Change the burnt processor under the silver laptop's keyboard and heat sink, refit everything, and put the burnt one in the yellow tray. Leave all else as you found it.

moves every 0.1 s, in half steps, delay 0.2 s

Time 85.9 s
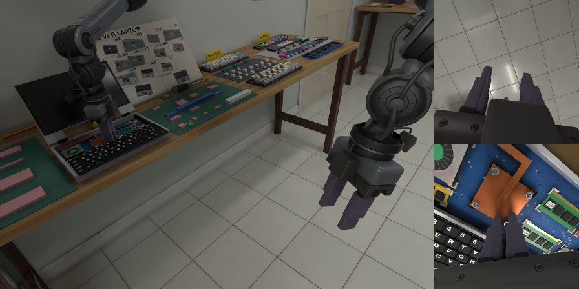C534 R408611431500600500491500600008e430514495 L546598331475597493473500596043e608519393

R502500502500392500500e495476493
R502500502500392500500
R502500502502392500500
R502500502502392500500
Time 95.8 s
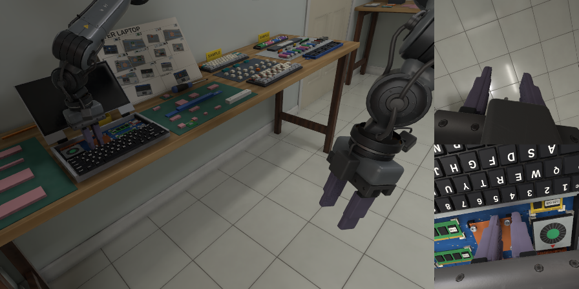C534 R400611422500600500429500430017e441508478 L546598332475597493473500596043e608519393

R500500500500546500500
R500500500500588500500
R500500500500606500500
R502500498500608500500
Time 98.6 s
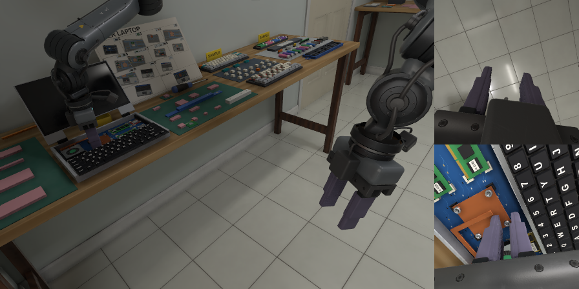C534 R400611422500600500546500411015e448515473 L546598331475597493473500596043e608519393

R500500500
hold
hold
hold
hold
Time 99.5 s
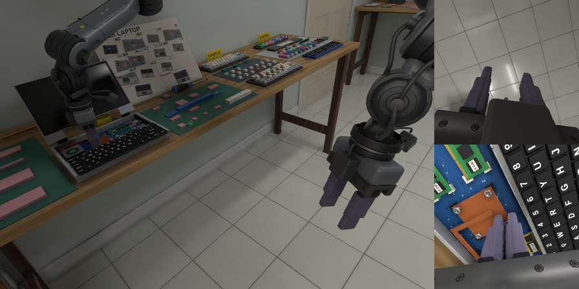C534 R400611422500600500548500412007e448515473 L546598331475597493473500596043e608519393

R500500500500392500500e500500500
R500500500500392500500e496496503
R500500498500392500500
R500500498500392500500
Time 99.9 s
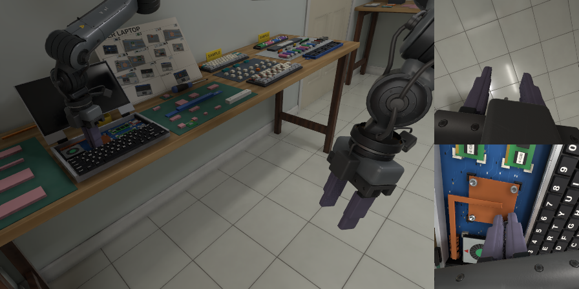C534 R400611422500600500595500468007e446514474 L546598331475597493473500596043e608519393

R500500500500392500500
R500500500500392500500
R502500500500392500500e491486505
R502500500500394500500e496496501
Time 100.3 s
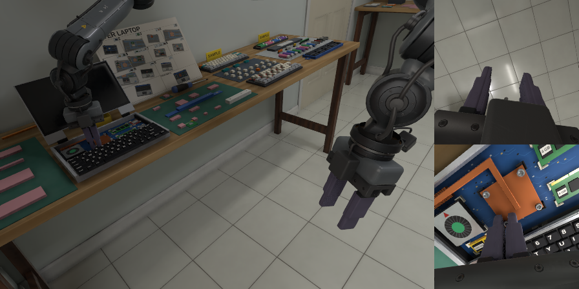C534 R400611422500600500587500549007e442510477 L546598331475597493473500596043e608519393

R502500500500394500500e498498502
R502500500500392500500e498498500
R502500500500392500500e498500500
R502500500500392500500e498500500
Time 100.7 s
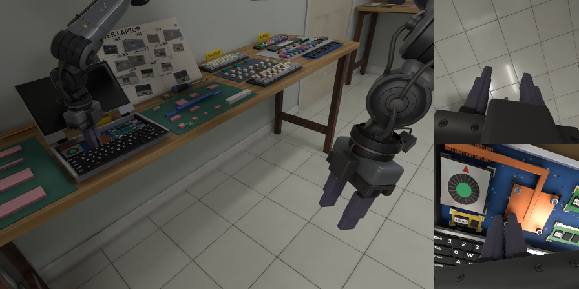C534 R399611422500600500523500597007e441508477 L546598331475597493473500596043e608519393

R502500502500392498500e500500500
R502500502500392498500e500500498
R502500502500392500500e498500500
R502500502500392500500e500502500
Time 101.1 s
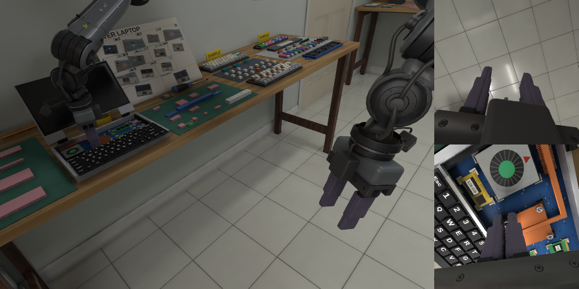C534 R400611422500600500443500582007e441508477 L546598331475597493473500596043e608519393

R502500502502392500500e502500498
R502502502502392500500e502498498
R502502502500392500500e498500500
R500502502500392500500e500500500
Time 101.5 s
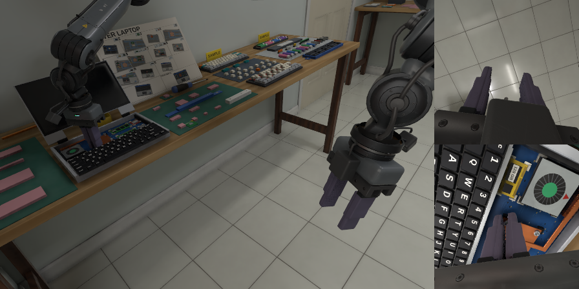C534 R400611422500600500401500513007e441508477 L546598331475597493473500596043e608519393

R500502502500400500500e500500500
R500502502500440500500
R500502502500480500500
hold
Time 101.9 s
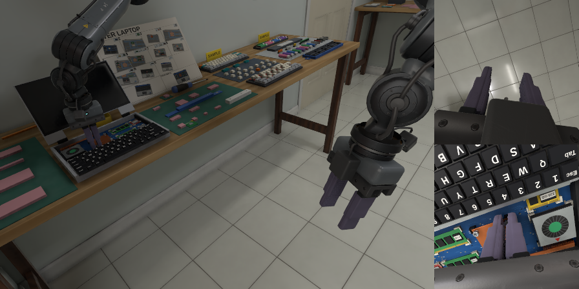C534 R400611422500600500422500437007e441508477 L546598331475597493473500596043e608519393

hold
R500502502502500500510
R500502502502500500508
hold
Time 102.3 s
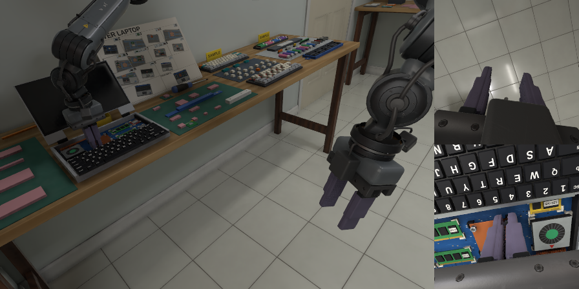C534 R400611422500600500429500430007e441507478 L546598331475597493473500596043e608519393

hold
hold
hold
R500498498500526500500
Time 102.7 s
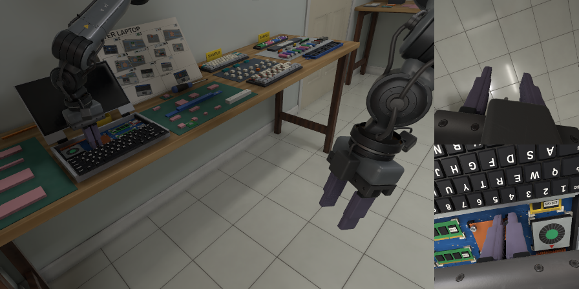C534 R400611422500600500429500430014e441508477 L546598331475597493473500596043e608519393

R500498498500570500500
R500500500500598500500
R500500502500606500500
R500500500500608502500
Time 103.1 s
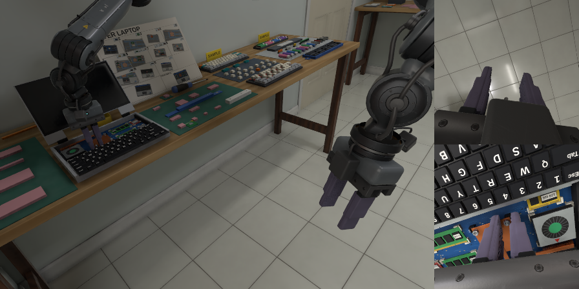C534 R400611422500600500413500450015e442509476 L546598331475597493473500596043e608519393

R500500498500608502500
R500500500500608500500e520514488
R500500500500608500500e502502498
R498500502500608500500e496498501
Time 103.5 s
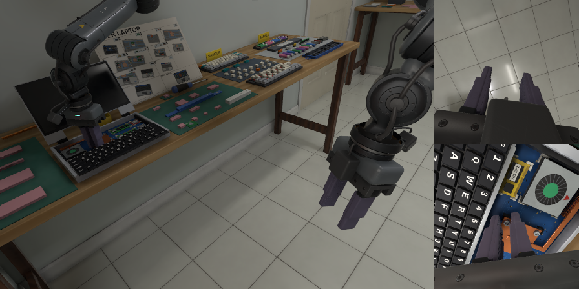C534 R400611422500600500405500530015e447514474 L546598331475597493473500596043e608519393

R498500502500608500500e500500500
R500500500500608500500e502502498
R502500498500608500500e502502498
R504500501500608500500e500500500
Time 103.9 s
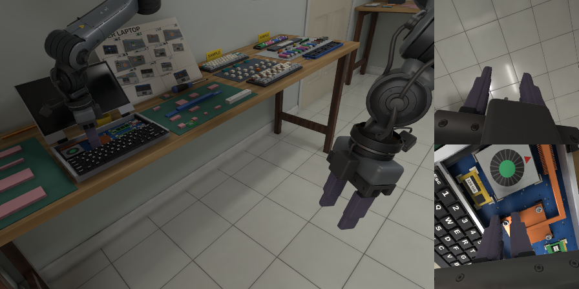C534 R400611422500600500459500591015e447515474 L546598331475597493473500596043e608519393

R502500500500608500500e500500500
R498500500500608500500e502500498
R498500500500608500500e502500498
R500500500500608500500e500500500
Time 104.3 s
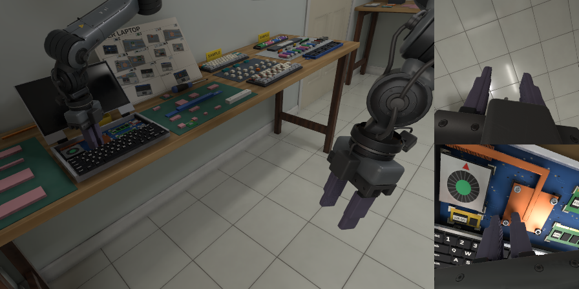C534 R400611422500600500540500592015e447515474 L546598331475597493473500596043e608519393

R500500500500608500500e500500500
R500500500500608500500e500500500
R500500500500608500500e500500500
R502500500500608500500e500500500
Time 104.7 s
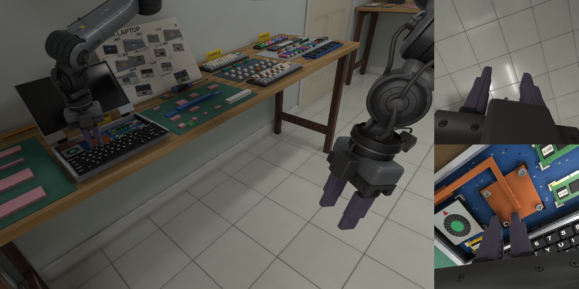C534 R400611422500600500595500532015e448515473 L546598331475597493473500596043e608519393

R502500500500608500500e500500500
R500500502500608500500e500500500
R500500500500608500500e500500500
R500500500500584500500
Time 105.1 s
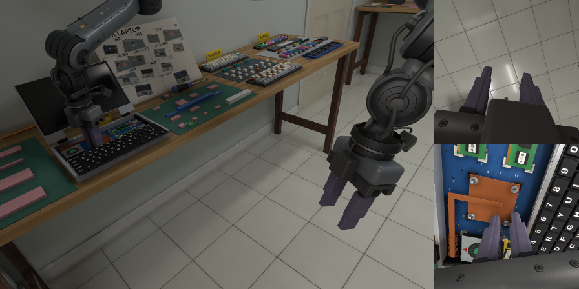C534 R400611422500600500588500452015e448515473 L546598331475597493473500596043e608519393

R500500500500538500500
hold
R500500498498500500500
R500500500498500500485
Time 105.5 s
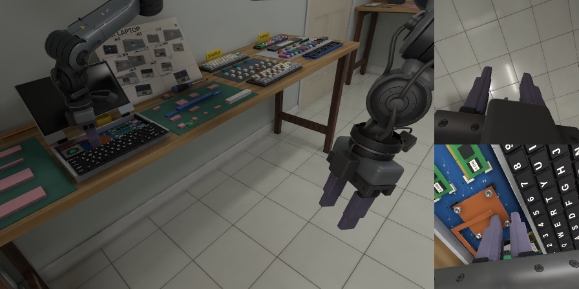C534 R400611422500600500546500411015e449516473 L546598331475597493473500596043e608519393

R498500500500500500500
R500500500
hold
hold
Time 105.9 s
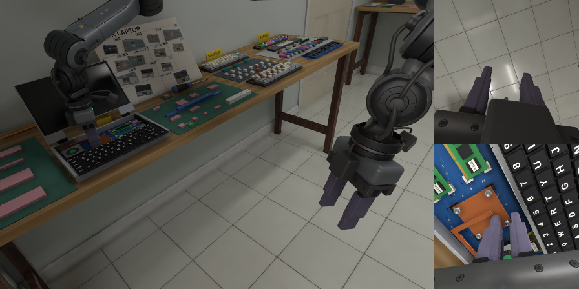C534 R400611422500600500546500411015e448516473 L546598331475597493473500596043e608519393

hold
R498500500500476500500
R498500500500430500500e487490508
R498500500500402500500e489492507
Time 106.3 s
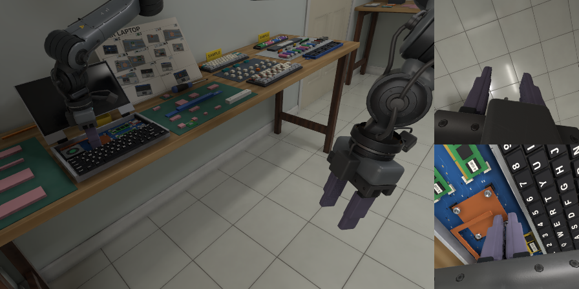C534 R400611422500600500546500411008e448516473 L546598331475597493473500596043e608519393

R500500500500394500500e496498503
R500500500500392500500e500500500
R500500500500392500500e502500498
R500500500500392500500e498498502
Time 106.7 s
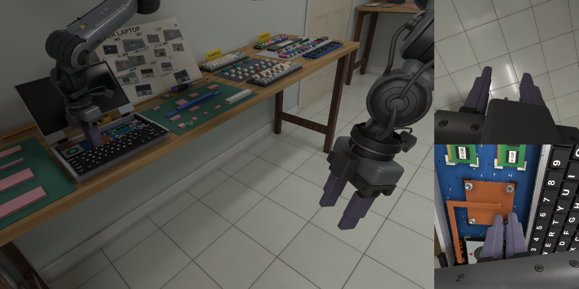C534 R400611422500600500591500458008e446514474 L546598331475597493473500596043e608520393

R500500500500392500500e487490508
R500500498500390500500
R500500498500392500500
R502500500500392500500
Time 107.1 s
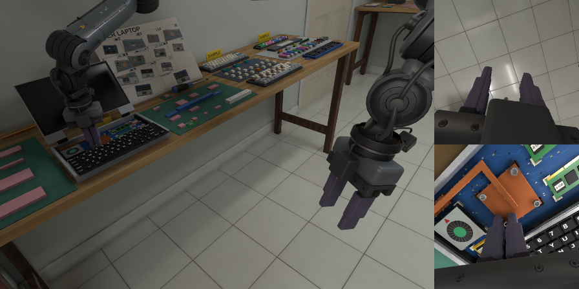C534 R400611422500600500592500539008e445513475 L546598331475597493473500596043e608519393

R502500500500392500500e487480510
R502500500500394500500e496494503
R502500500500392498500e500498502
R502500500500392498500e500496502
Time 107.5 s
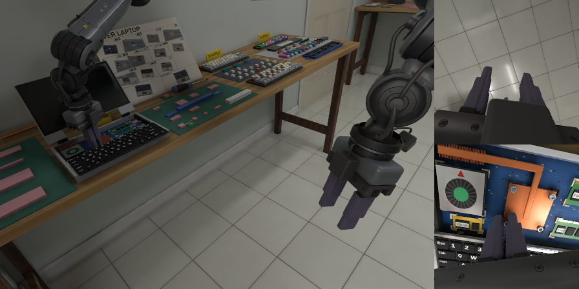C534 R399611422500600500532500595008e441508477 L546598331475597493473500596043e608519393

R502500500500392500500e500500502
R502500502500392500500e500502502
R502500502500392498500e502502500
R502500502500392498500e500500500
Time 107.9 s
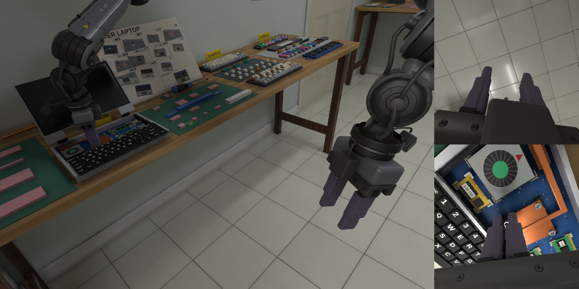C534 R400611422500600500452500587008e441508477 L546598331475597493473500596043e608519393

R502500502500394500500e498500502
R502500502500394500500e498498502
R502500502500392500500e498500502
R502500502500392500500e498502500
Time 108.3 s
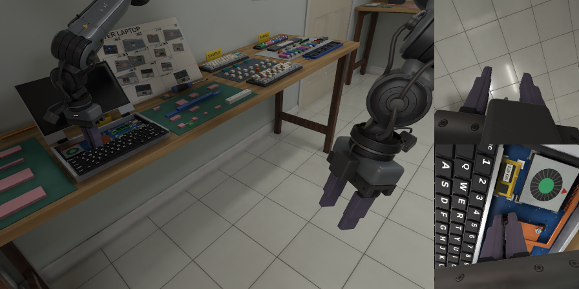C534 R400611422500600500403500523008e441508477 L546598331475597493473500596043e608519393

R500500502502392500500e504500499
R500500502502416500510
R500502502500462500508
R500502502500492500500
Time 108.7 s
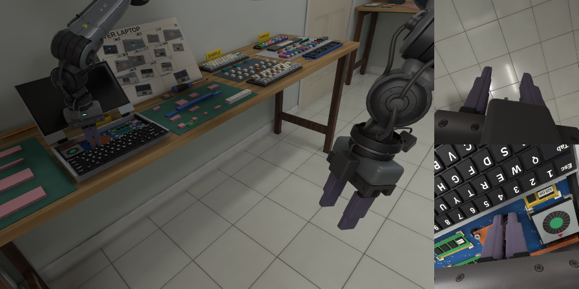C534 R400611422500600500418500443008e441508477 L546598331475597493473500596043e608519393

hold
R500500500
hold
R500498500500526500500
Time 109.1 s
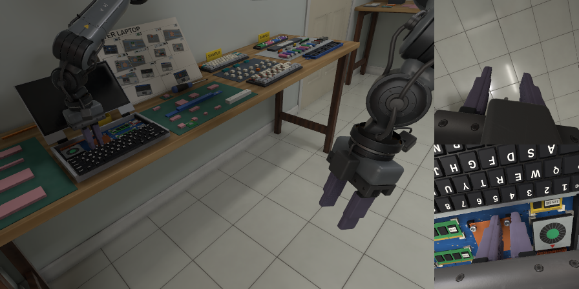C534 R400611422500600500429500430016e441507478 L546598332475597493473500596043e608519393

R500498500500570500500
R500500500500598500500e520530488
R504502499500606500500
R502502500500608500500
